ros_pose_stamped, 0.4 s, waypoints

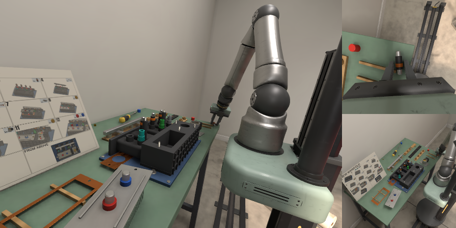R 244 -388 21, 21 -28 -94, -95 -30 -12, 27. Base. Camera 135 655 311, 35 -90 -26, -91 -39 12
pose: {position: {x: 0.2441, y: -0.3876, z: 0.0212}, orientation: {x: 0.787, y: -0.591, z: 0.168, w: 0.048}}
gripper: {position: 0.0273}
base: {forward: 0.0000, left: 0.0000, turn_left: 0.000}

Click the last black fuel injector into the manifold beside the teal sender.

pose: {position: {x: 0.2443, y: -0.3880, z: 0.0194}, orientation: {x: 0.787, y: -0.591, z: 0.169, w: 0.049}}
gripper: {position: 0.0003}
base: {forward: 0.0000, left: -0.0001, turn_left: 0.000}
